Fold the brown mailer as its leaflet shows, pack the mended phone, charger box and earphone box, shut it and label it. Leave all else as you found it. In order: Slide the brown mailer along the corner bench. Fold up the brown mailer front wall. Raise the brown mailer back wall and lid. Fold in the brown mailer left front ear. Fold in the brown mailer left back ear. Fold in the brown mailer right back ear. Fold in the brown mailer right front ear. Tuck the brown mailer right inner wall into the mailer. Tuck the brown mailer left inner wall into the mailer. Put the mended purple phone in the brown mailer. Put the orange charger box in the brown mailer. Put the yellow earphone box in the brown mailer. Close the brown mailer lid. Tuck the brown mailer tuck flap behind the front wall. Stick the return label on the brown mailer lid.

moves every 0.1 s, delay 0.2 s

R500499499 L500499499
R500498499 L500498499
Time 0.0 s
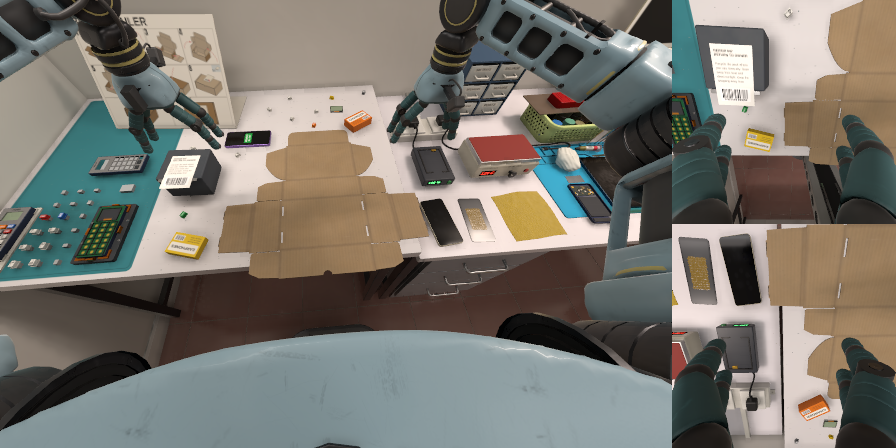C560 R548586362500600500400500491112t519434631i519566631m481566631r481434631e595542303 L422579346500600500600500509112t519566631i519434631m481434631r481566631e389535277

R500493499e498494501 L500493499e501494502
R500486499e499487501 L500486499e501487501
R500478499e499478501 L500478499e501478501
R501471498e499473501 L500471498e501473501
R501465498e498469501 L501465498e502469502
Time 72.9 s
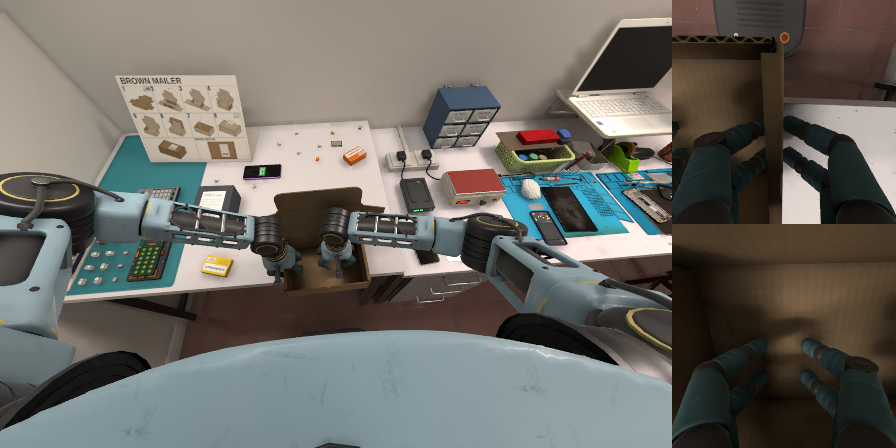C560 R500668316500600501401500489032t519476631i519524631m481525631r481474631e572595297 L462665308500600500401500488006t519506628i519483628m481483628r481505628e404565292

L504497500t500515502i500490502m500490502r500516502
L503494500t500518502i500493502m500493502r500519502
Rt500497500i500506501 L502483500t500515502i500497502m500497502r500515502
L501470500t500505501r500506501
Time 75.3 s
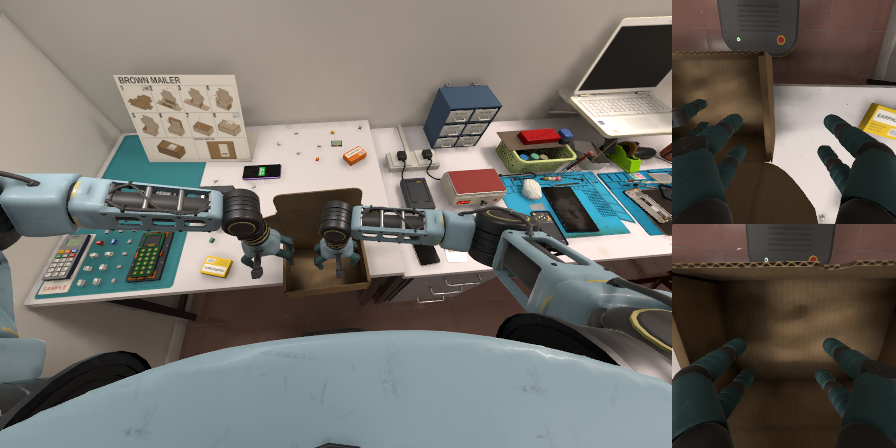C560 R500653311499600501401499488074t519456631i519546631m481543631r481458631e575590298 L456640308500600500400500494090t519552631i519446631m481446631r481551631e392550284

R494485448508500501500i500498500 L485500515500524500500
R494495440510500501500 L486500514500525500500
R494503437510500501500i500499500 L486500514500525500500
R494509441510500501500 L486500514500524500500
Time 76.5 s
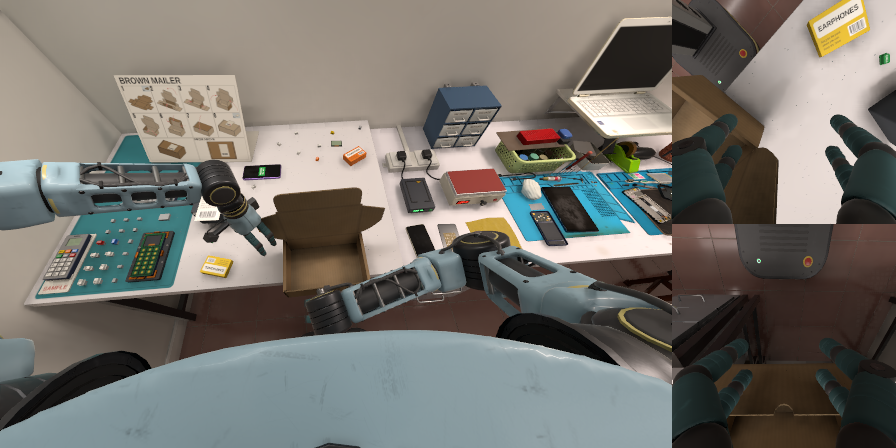C560 R495662280498598521401500488070t518457631i519543631m481543631r481457631e569601291 L442640323500600500427500568092t519554631i519446631m481446631r481554631e390548281

R496500544500502500500 L487500515501525500500
R495499546500503500500e498488513 L487499515501524500500
R495499544 L486499515501524501500
R496499540 L486499514500524501500
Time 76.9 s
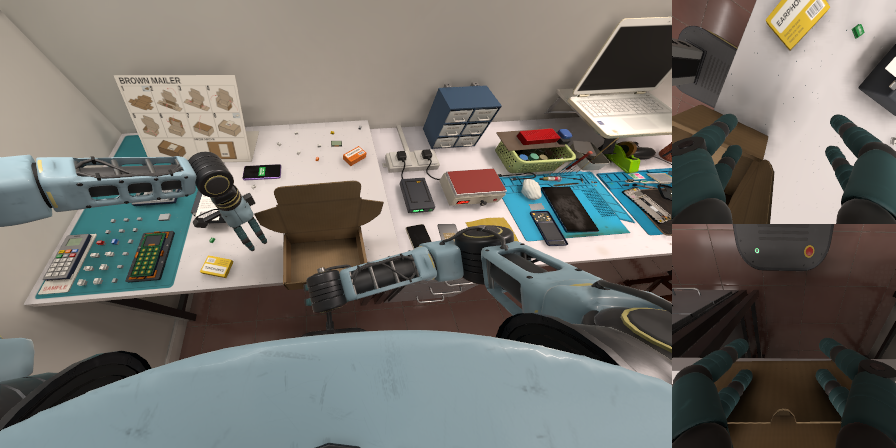C560 R493664293498598520401500490070t518457631i519543631m481543631r481457631e569598294 L437640328501600499449501586092t519554631i519446631m481446631r481554631e390548281

R497499534501501501500 L486500514500524500500
R499497525 L486500514500524500500
R501488501 L486499514501524500500
R504477476500501500500t500498500i500502500m500503500r500497500 L487499513501523500500
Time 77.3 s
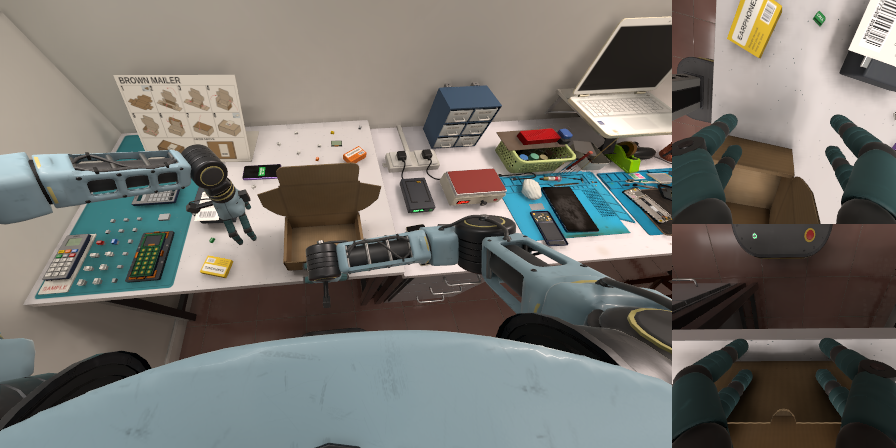C560 R492663306498598520400500491070t518457631i519543631m481543631r481457631e568595296 L433640333501600499474501596092t519554631i519446631m481446631r481554631e390548281

R508463468499504500500 L491499509501517501500
R512453475499507500500t500498500i500502500m500502500e507498500 Le503498504
R519450492498512500500e515488506
R527453506497515500500
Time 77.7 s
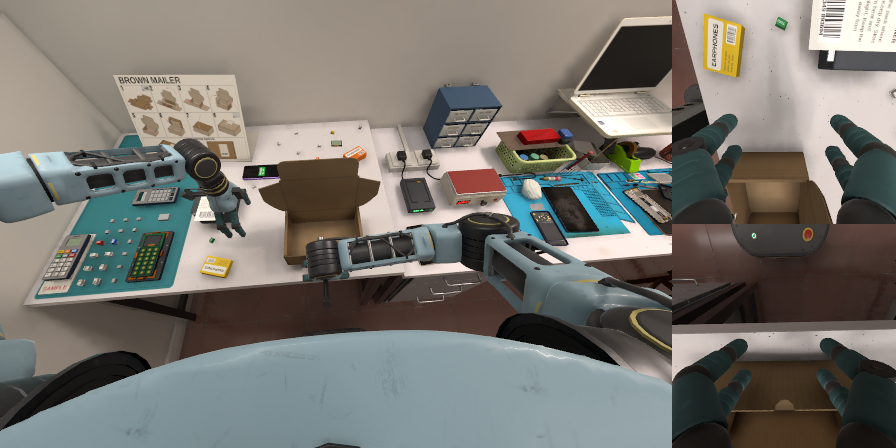C560 R493655301498598520400499494073t518455631i519544631m481545631r481455631e571594297 L428640338500600500497500600092t519554631i519446631m481446631r481554631e390549281

R538466518496518500500 L502500500500500500500
R548479526496520500500
R556490530496521500500 L501499499
R560496532496522501500
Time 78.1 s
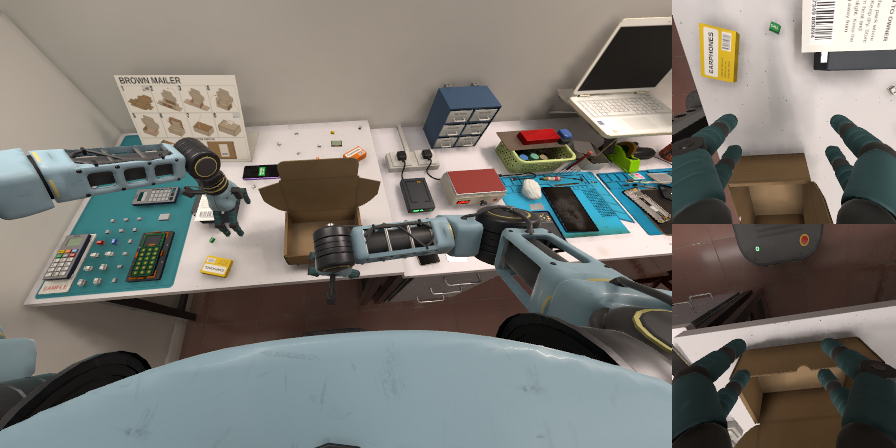C560 R502642303501599517401499510074t518455631i519545631m481545631r481454631e580589297 L428640338500600500499500600092t519554631i519446631m481446631r481554631e391548282

R561499533496523501500
R561500533496523501500
R561499534496523501500
R561499534496522501500
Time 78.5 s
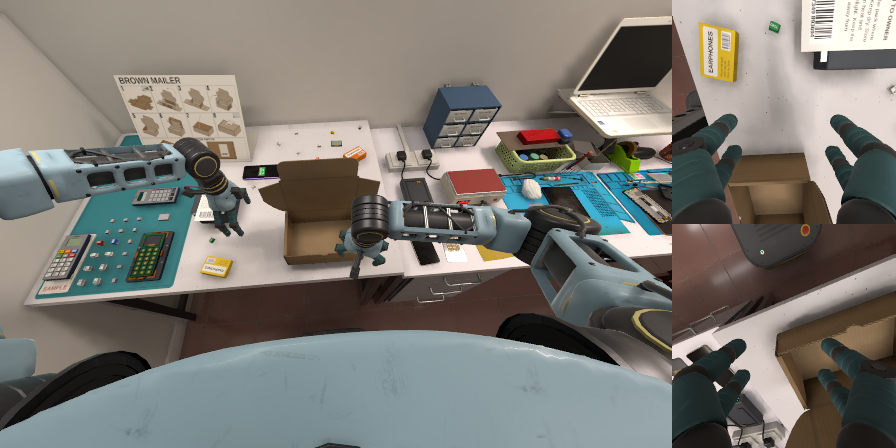C560 R521640314503599512406499535074t518455631i519545631m481545631r481454631e596584292 L428640338500600500499500600092t519554631i519446631m481446631r481554631e390548281

R561499534496522502500
R561500533497522502500
R561500533497522503500
R561500533497522503500
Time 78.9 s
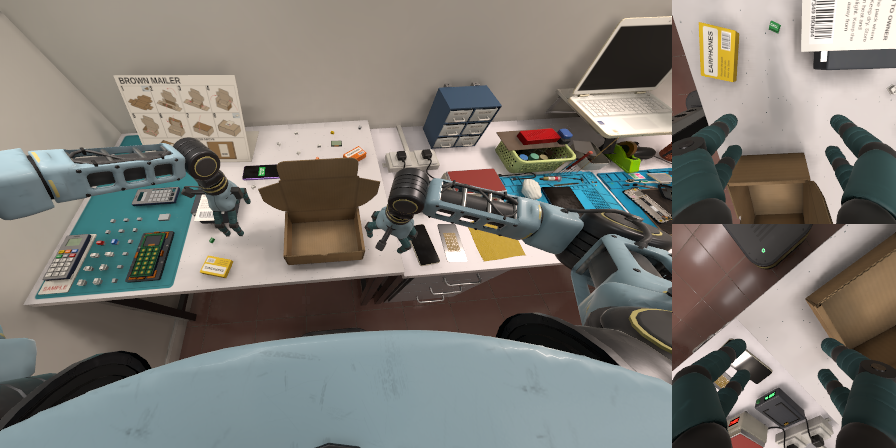C560 R540640325503600506418499557074t518455631i519545631m481545631r481454631e607578285 L428640338500600500499500600092t519554631i519446631m481446631r481554631e390548281

R561499533497522503500
R558499532497522502500
R542499522498516501500
R523500512
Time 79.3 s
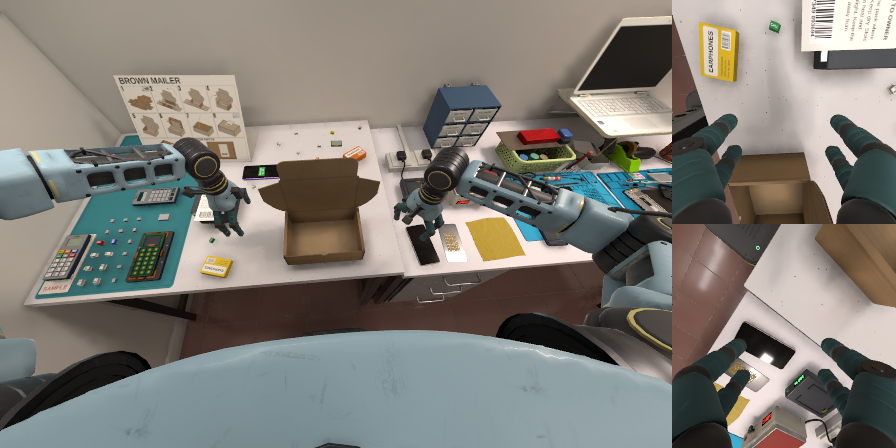C560 R560640336500600501435499576074t518455631i519545631m481545631r481454631e613573280 L428640338500600500499500600092t519554631i519446631m481446631r481554631e390548282

hold
hold
hold
hold
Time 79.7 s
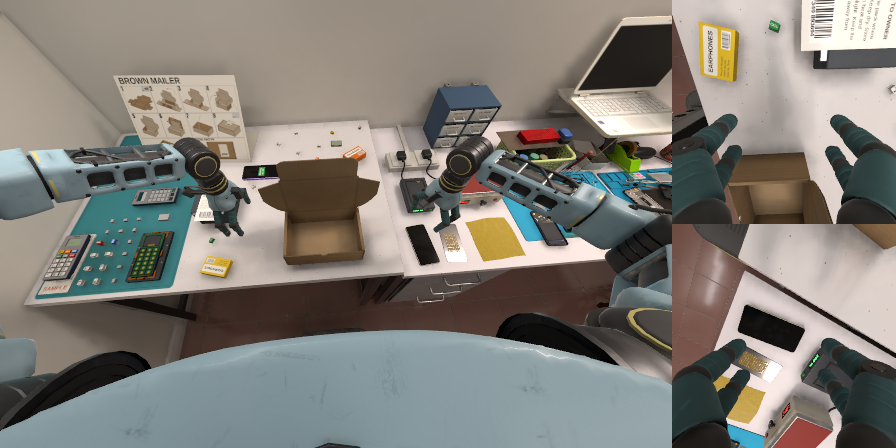C560 R568640341499600499443500582074t518455631i519545631m481545631r481454631e613572280 L428640338500600500499500600092t519554631i519446631m481446631r481554631e390548281

hold
B504500501
B513500502
L500500500 B525500503
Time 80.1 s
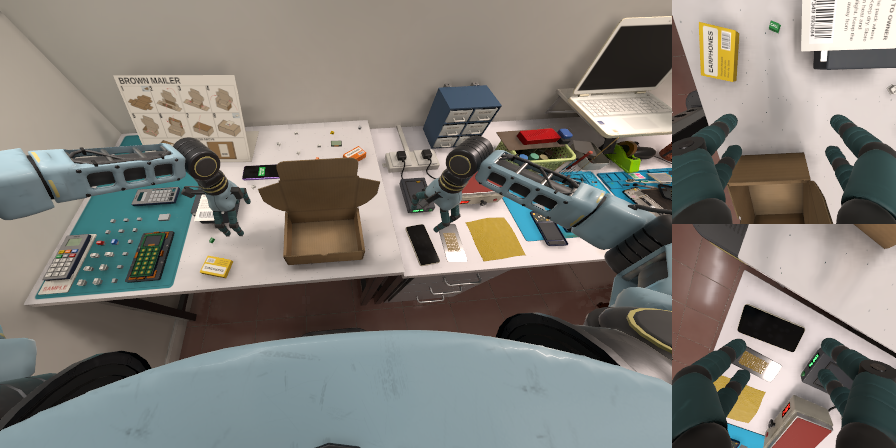C560 R568640341500600500443500582074t518455631i519545631m481545631r481454631e613572280 L428639338500600500499500600092t519554631i519446631m481446631r481554631e390548282

R500501502500500500500 B532500504
R500501503 B530499504
B519499503
hold
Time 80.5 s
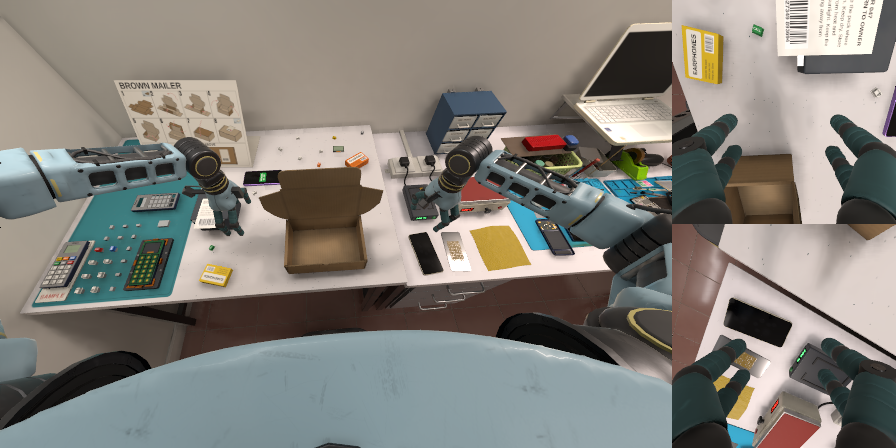C560 R568641341500600500443500582074t518455631i519545631m481545631r481454631e613572279 L428640338500600500499500600092t519554631i519446631m481446631r481554631e391548281

B501500500
hold
B502500500
B504500501
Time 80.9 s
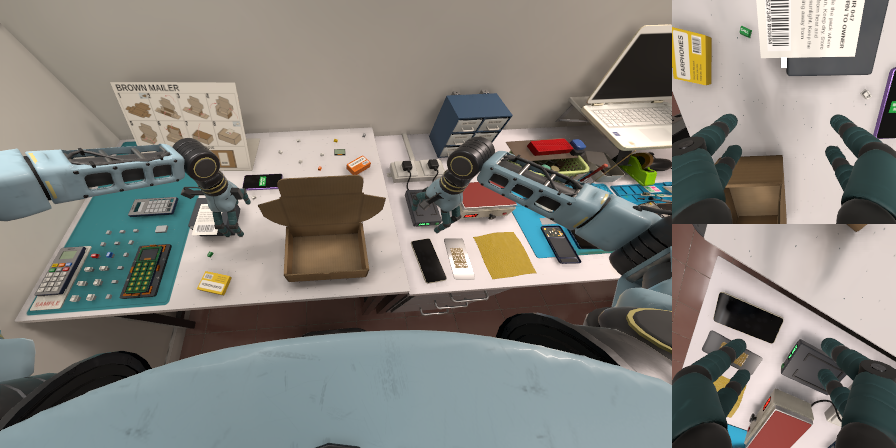C560 R568639341500600501443499582074t518455631i519545631m481545631r481454631e614572280 L428639338500600501499499600092t519554631i519446631m481446631r481554631e390548282

B506500501
B506500501
B507500501
B507500501
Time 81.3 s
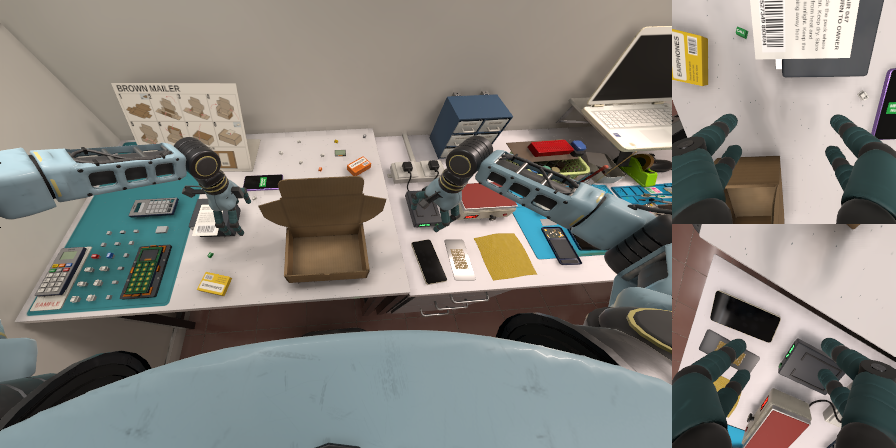C560 R568640341500600500443500582074t518455631i519545631m481545631r481454631e613572279 L428640338500600500499500600092t519554631i519446631m481446631r481554631e391548281

B508500501
B509500501
B510500501
B510500502
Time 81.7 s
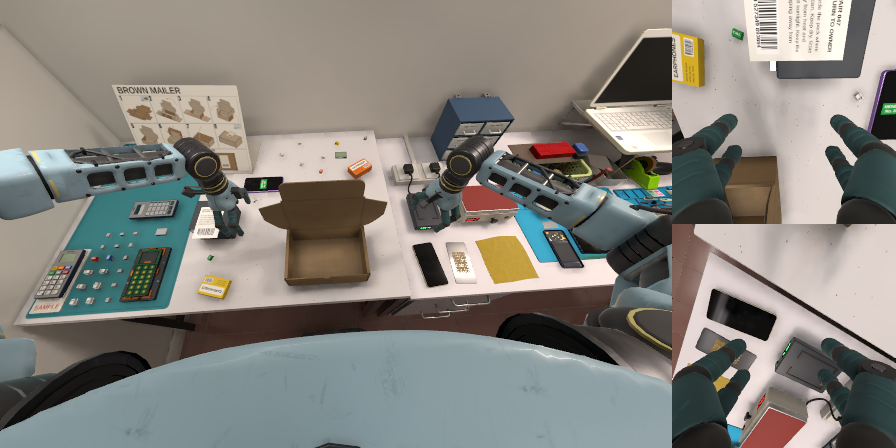C560 R568640341500600500443500582074t518455631i519545631m481545631r481454631e613572280 L428640338500600500499500600092t519554631i519446631m481446631r481554631e390548282

B510500502
B511500502
B511500501
B511500501
